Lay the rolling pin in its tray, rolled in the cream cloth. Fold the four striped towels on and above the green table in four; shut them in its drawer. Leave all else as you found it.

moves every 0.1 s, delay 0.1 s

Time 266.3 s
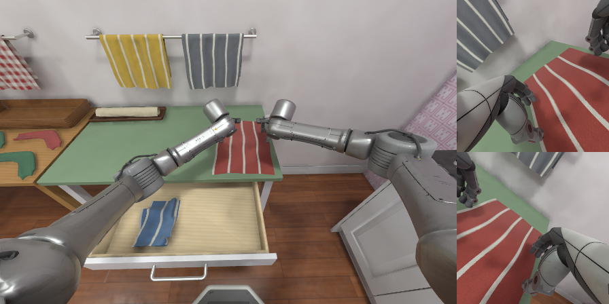C546 R544640416500600500500500600058t513514634i525588635m506588636r488588632e599576320 L491640416500600499499499400058t513487634i525412635m507412636r488411631e437599320 E500546

hold
hold
R500504500 L500504500
R500509503 L500510502
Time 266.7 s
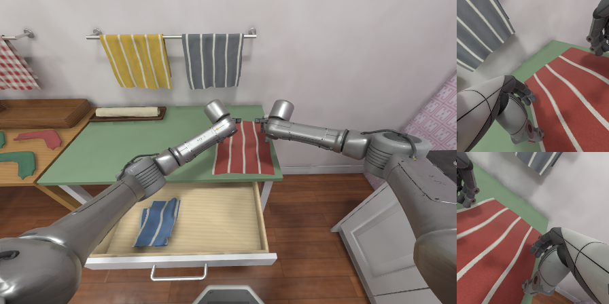C546 R544641416500600500500500600058t513514634i525588635m506588636r488588632e599576320 L491641416500600500499500400058t513487634i525412635m507412636r488411631e437600320 E500546

R500513504e490505503 L500513504
R500513504 L500512504
R500512503 L500512503
R500512503501500500500 L501512503
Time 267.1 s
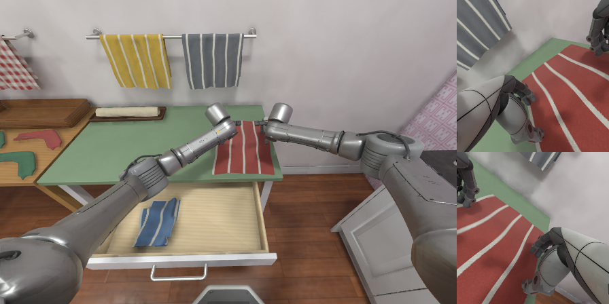C546 R544646418500600500500500600058t513514634i525588635m506588636r488588632e596578321 L492646418500600500499500400058t513487634i525412635m507412636r488411631e440600320 E500546

R500512503 L501512503
R500511503 L501511503
R500506502 L499506501501499500500
R499501500 L499501500
